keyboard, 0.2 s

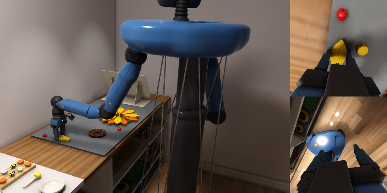R 293 759 1586, 0 100 0, 92 0 40, 94. L -501 745 1394, 0 100 -1, 34 1 94, 51. Base. Camera 1527, 1 32 95, 100 -4 0

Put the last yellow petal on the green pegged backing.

L> d7 r13 w4 e3 x10
